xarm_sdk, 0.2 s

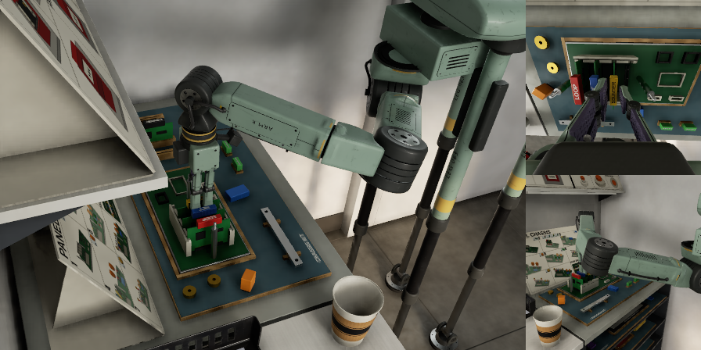R 718 69 113, 0 3 -100, 1 -100 -3, 19. Base. Camera 1024 915 932, -36 -68 -64, -91 41 8
arm.set_servo_cartesian([717.8, 69.3, 113.2, -178.5, -0.1, 0.5])
arm.set_gripper_position(138)
base.move(0.0, 0.0, 0.0)

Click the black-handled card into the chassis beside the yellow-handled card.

arm.set_servo_cartesian([718.0, 64.2, 139.2, -178.5, -0.2, 0.5])
